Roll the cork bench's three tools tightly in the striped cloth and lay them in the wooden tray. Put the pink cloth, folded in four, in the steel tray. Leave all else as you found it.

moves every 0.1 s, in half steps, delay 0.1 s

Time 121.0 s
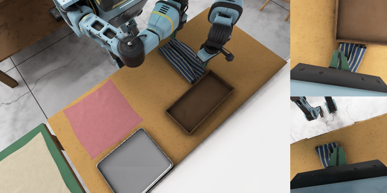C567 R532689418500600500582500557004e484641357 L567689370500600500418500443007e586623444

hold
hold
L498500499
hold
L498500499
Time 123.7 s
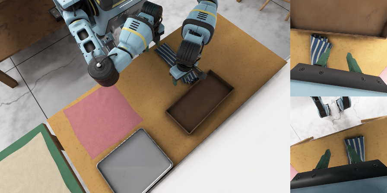C567 R505686400501600500582499557054e459641338 L537685349500600500418500443053e562624421

R539486528500500500527 L550486520500500500528
R537490530 L549490521
R534492528 L546490519e527488525
R523494517 L529494511
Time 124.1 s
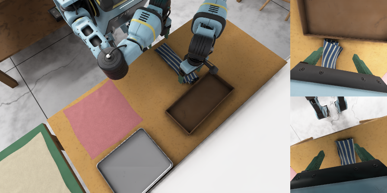C567 R513683406499600500583501557095e468638343 L548683353500600500418500443095e570623426

hold
hold
hold
R513534492501502498497 L497536508500502500504
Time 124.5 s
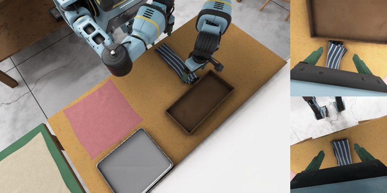C567 R515682408499600500583500556095e471638345 L551682355500600500418500443095e572622428

R525568483 L492570514
R521580485500502500500 L494580511500502500500
R510568493 L498564503
R501546498 L499544502e500518497
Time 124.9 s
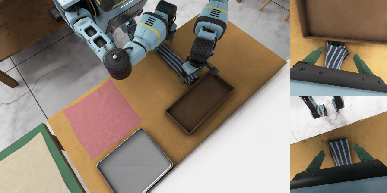C567 R519693406500600501583500555092e471644345 L551694356500600500417500444099e574628429

R500526500 L499526502
L500510500
R500504500
hold
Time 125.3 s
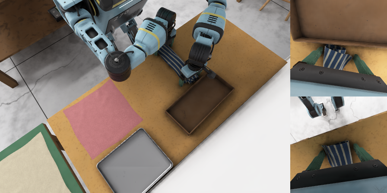C567 R519700405500600500583499555092e470648345 L550699356500600500417500444099e574630428

hold
R500502500499500502482 L500506503501500498480
R501502498499500502464 L502506504501500498460
R502502497 L502506507
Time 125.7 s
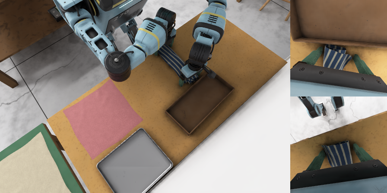C567 R519700406501600501583499555082e470648345 L550700356500600499417499444098e574630429

R502502497500500500469 L504506505503500500460
R502502497 L504506505503500500490
R502502497499500502490 L504506505503500500490
R504502498499500502490 L505506506500500500490
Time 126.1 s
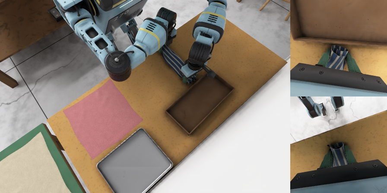C567 R520700405500600501583499555037e470648345 L550700357500600500417500445045e574630429

R504502498500500500490 L504506505501500498490
R502502497498500499490 L504506505503500500490
R504502495497500500490 L502506507503500500490
R504502498499500502491 L502506507503500500490
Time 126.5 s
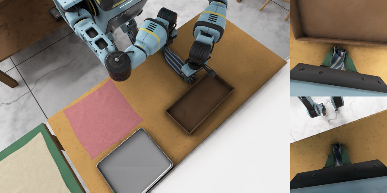C567 R520700405500600501583499555017e470648345 L551700358500600499417500445027e575630430

R502500497500500500494 L501504506503500500490
R502488497500500500495 L501492506503500500490
R502476497 L502478504500500500492
R503468500 L500466500500500500493
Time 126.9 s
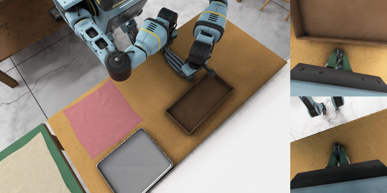C567 R521699404500600500583500555008e471647345 L551699359500600500417500445014e576630430

R502468501 L500466500500500500495
R500478500 L498478499
L500492500
hold
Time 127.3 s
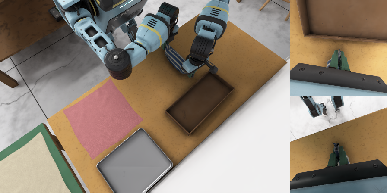C567 R521693404500600500583500556008e471644345 L551693359500600500417500445007e576627431

hold
R500468500e501476498 L500468500e496476502
R498436499e503458500 L501436498500498500500
R496426489500492500500 L508424496500490500500
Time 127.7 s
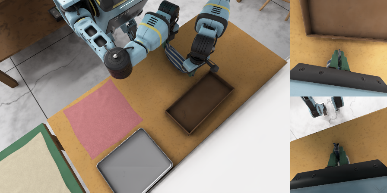C567 R521688404500600500583500555008e471642345 L551689359500600500417500444007e576625431

R492438474500482500500 L516438495500482500500
R488462456500472500500 L527462490500474500500
R485484447502466501500 L533486489500466500500
R486496442502464501500 L533496489501464498500
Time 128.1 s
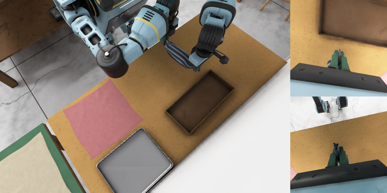C567 R519677397500600500574500568008e467636342 L555678358500600500426500432007e575619432

R485498439499464502500 L530498493501464498500
R486498438499464502500e453478476 L528496493500464500500e497494498
R489496437500464500500e454474478 L526496495500464500500
R492494437500464500500e459486482 L524496495500464500500
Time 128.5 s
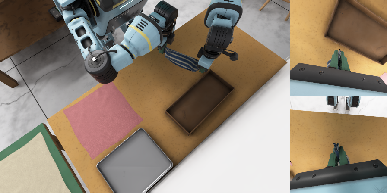C567 R516677384500600500553500585008e458635337 L562677356500600500447500415007e575619432

R493496435500464500500e462498484 L522498497500464500500
R496496435500462500500 L522496497500464500500
R497498433500462500500 L518496499501464498500
R500498433499464502500 L516498499501464498500
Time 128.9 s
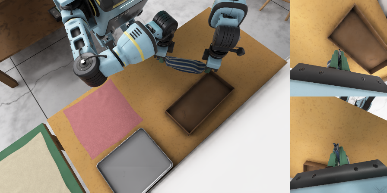C567 R515676370500600501528499596008e449633333 L567676355500600500472500404007e574619432

R503496432499464502500 L514496498498464499500
R505496432500464500500 L513496499498462499500
R507496433500464500500 L510496500500464500500e497492500
R510496433498464499500 L507496500500464500500
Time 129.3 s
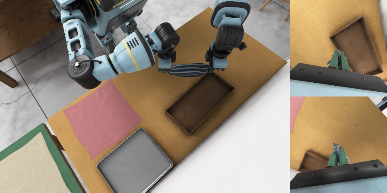C567 R516675356500600501501499600007e444634331 L569676355500600500499500400007e575619432

R511496434498462499500 L506496499500464500500
R514496433500462500500 L503496500501464498500
R515496432499464502500 L500496500501464498500
R517498433499464502500 L497496498500464500500
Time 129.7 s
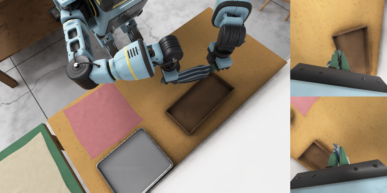C567 R519675341500600501474499597007e443635331 L570675355500600500526500403007e574618432

R520496435500464500500e511490506 L497496498500464500500
R522496437498462499500e522488507 L495496496500464500500
R525496436498462499500e527490510 L494496495500464500500e491490496
R526498437500464500500 L492498494500464500500
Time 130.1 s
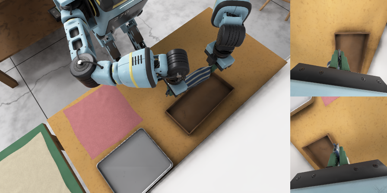C567 R523674327500600500449500586007e447633332 L569674354500600500551500414007e573617431

R527496443500466500500 L490496493501466498500
R518498466497478500500 L492500497501480498500
hold
L502498501500498500500
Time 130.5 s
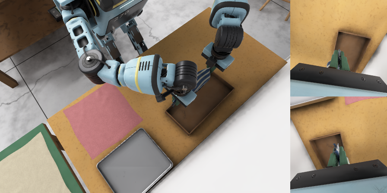C567 R528674318500600500433499574007e454632335 L567674353500600500567500425007e571616430

hold
L500500500
R502502497498500499500 L504504498498502499500
R517516490493500492500 L518518489492502494500
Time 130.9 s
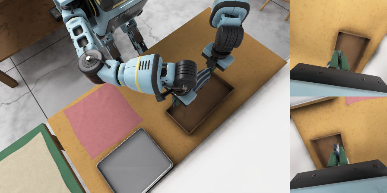C567 R528673318500600500433500575007e454632335 L567674353500600500567500426007e571616430

R533534482487502488500 L537532480487502488500
R539542477482504487500 L543542475483504485500
R538544478484504488500 L541544475483504485500e509514502
R526546485490502490500 L530546483489502492500e506516499
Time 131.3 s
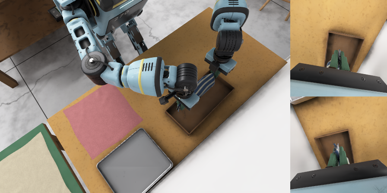C567 R535680314508599490435513575007e455635335 L575681349508599490565487425006e573618430

R514548491494500495500 L518546489494500495500
R507546490497500498500 L512546491
R507546490 L508544493
R509536487 L508534489
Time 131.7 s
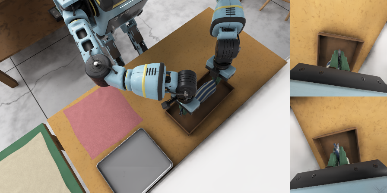C567 R538690312511598487436517575007e456640336 L579691346511598487564482425006e573623429

R512526487 L511526486
R513518485 L513518485
R512514484498500499513 L513514485500500500514
R507506490
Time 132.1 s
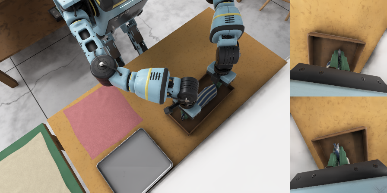C567 R541696309511598487436517575008e460643338 L581696343511598487564482425006e571629427

R502498497500500500526 L502500497500500500529
R502492501 L500494500
L500494500
R500496500 L500496500
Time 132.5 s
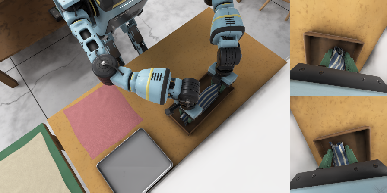C567 R541696308512598487437518575040e461643339 L582696342511598487564482425040e570630425

hold
hold
hold
R498478503 L498476503
R495458506e492472494 L495450506
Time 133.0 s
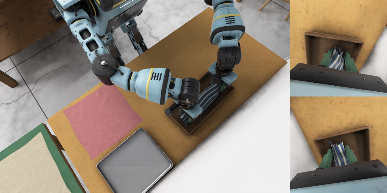C567 R541695308512598487437518575040e461643339 L582696342511598487564482425040e570630425

R491446508 L493436512
R487448511 L495440521502500501500e511454523
R477450518505500504500 L501450543505502504500
R464456525508502506500 L509462566510502507500
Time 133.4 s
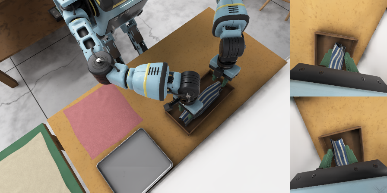C567 R540685310512598486436518575040e459637337 L581684345511598487564483425040e572622429

R449466535511502508500 L514472582512502511500
R438478541512504511500 L515482591513504512500
R430486545515504513500e450494480 L516488593514504511500e545480568
R434488543516504512500e452494484 L515488588513504509500
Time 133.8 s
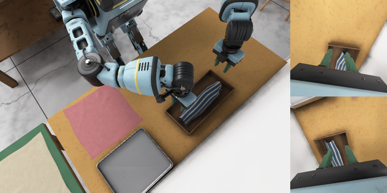C567 R529678317506600493437509577040e451635334 L583678361505600494563492423040e582616441

R458492526 L508492556508502506500
hold
R499504502
L501502498502500501500
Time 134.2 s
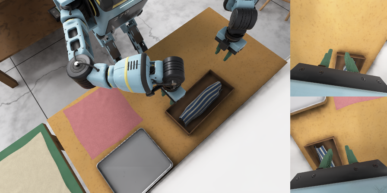C567 R520676322501600499438501578040e444634331 L585676374500600499562499422040e587613450

hold
hold
B500498500
B500496500
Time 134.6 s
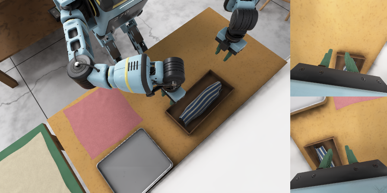C567 R520676323500600500438500578040e444634331 L585676373500600500562500421040e587613450

B499492500
B499489500
B499486500
B499484500
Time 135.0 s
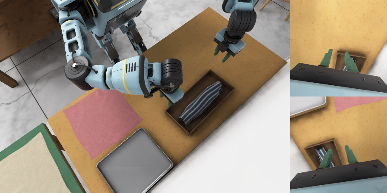C567 R518676321500600500438500578040e441634330 L582676372500600500562500422040e585613448

L500500500 B498481500
B498478501
B498475501
B498473500
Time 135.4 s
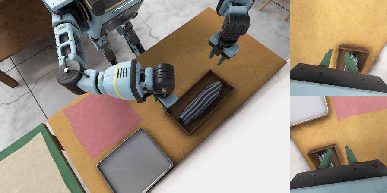C567 R511676316500600500438500578040e435634325 L576676368500600500562500422040e578613444

B498471500
B497469500
B497467500
B497465500
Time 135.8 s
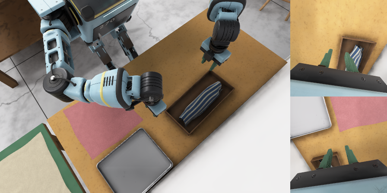C567 R501676309500600500438500578040e425634318 L566676360500600500562500422040e568613437

B497463501
B497462501
B497462501
B497461500
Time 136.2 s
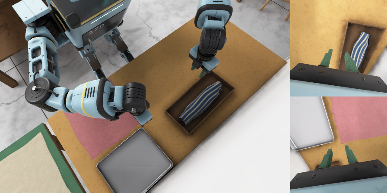C567 R488676301500600500438500578040e412634309 L553676352500600500562500422040e555613428

B497460500
B497460500
B496460501
B496461501
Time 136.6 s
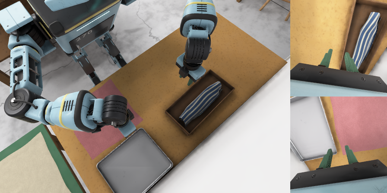C567 R474676291500600500438500578040e398634300 L539676342500600500562500422040e541613418

B497461501
B497462500
B497463500
B497464500
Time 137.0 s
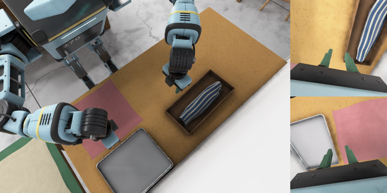C567 R460676281500600500438500578040e384634290 L525676333500600500562500422040e527613409

B497465500
B497467500
B497469501
B498471501
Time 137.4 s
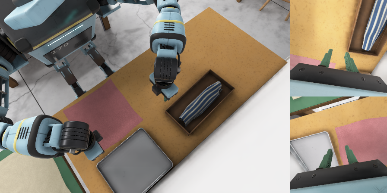C567 R448676273500600500438500578040e371634281 L512676324500600500562500422040e514613401

B498473500
B498475500
B498478500
B499481500
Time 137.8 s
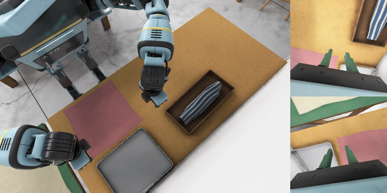C567 R438676266500600500437500578040e362634275 L503676318500600500563500422040e504613394

B499484500
B499487501
B499490500
B499492500
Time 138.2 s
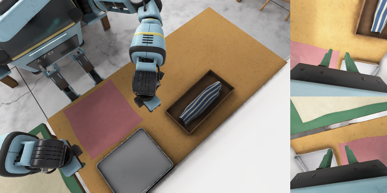C567 R432676262500600500437500578040e356634271 L497676314500600500563500422040e498613390

hold
hold
hold
hold
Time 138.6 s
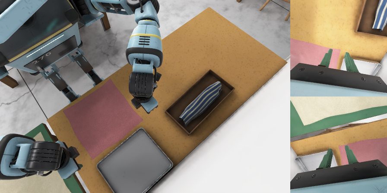C567 R430676261500600500437500578040e354634269 L495676313500600500563500422040e497613389

hold
hold
hold
hold
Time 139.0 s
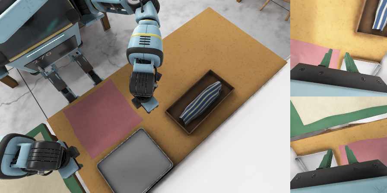C567 R431676261500600500437500578040e354634269 L495676313500600500563500422040e497613389

R515534516502504501500 L483532483502504501500
R530566530502506501500 L466564465502506501500
R537582535503506502500 L458580459503506502500
R532574531503506502500 L463574463502506501500e476534452
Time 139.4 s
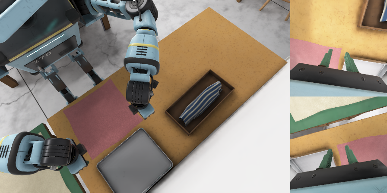C567 R435685265499600501440499580040e357638270 L491685308499600501560501420040e495617385

R521566523 L475568477
R509556512 L488558489500502500500
R503538502 L495540496
R502524501 L498522499
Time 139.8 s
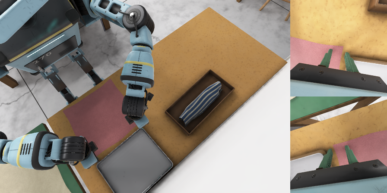C567 R439699269498600502441497581040e362645272 L486699304499600502558503419040e492625377

R500508500 L500510500
Re498492499
hold
hold
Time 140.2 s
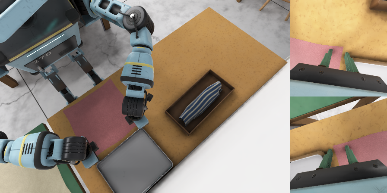C567 R439700269499600502441498581040e362646272 L486699304499600501558502419039e492626377

R497506500500500500490 L498508503502500501491
R495506504500500500480 L495506506502500501481
R495506506 L493506510
R495508506500500500490 L496506509502500501490
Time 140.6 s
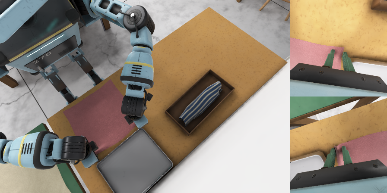C567 R438700270499600502441498581020e361646272 L485699304499600502558502419021e492626377

R494508508500500500490 L496506509502500501490
R492508507499502502494 L496506509500500500492
R492508507499500502495 L496508509500500500495
R494508508 L496508509
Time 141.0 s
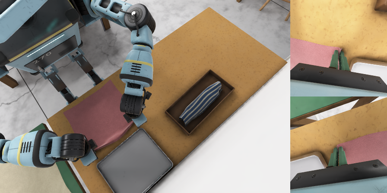C567 R437700272499600501442498581003e360646272 L484699306499600501558502419003e493625379

R494508508502500501500 L496508509
R493506510 L494504511
R492492511500500500500 L491492513501500498500
R489474514498500499500 L489474514
